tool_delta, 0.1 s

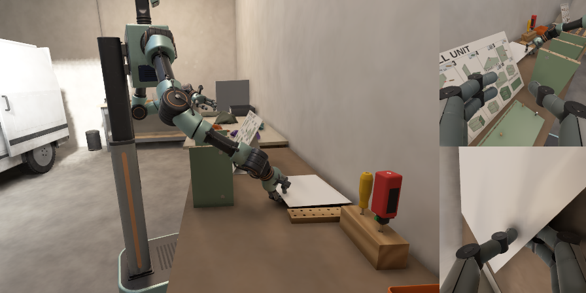R 228 427 902, 53 70 48, -52 72 -46, 1, tips 0 -2 142, 12 17 145, -12 15 146. L -61 148 1434, 59 38 -72, -77 0 -63, 41, tips 0 30 145, 12 -29 147, -12 -29 147. Base. Camera 458, -1 25 97, 100 4 0

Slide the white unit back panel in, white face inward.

R500501500498500500499t500522486i500479491m500477489 L500500500500500500499t500500500i500500500m500499500
